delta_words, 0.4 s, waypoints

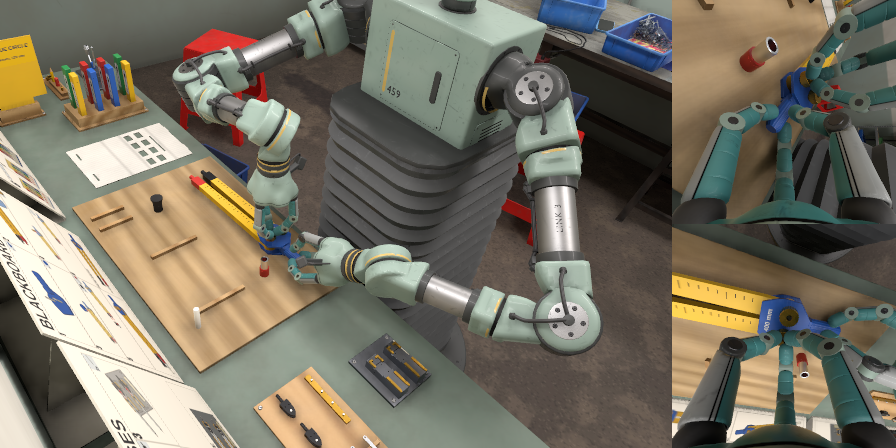R -57 726 779, 0 100 -1, 48 -1 -88, 5, tips 0 -12 146, 9 4 146, -7 7 146. L 0 756 740, -65 50 58, -36 -87 34, 14, tips 0 15 147, 14 -8 147, -13 -7 147. Base. Camera 1586, 7 67 74, 100 -10 0

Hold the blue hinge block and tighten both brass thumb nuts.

R left 2 down 5 away 1 cw 5 open 11t500500500i504509503m489495503 L down 3 tipaway 0 open 13t500500500i460503473m542498472 B500500500
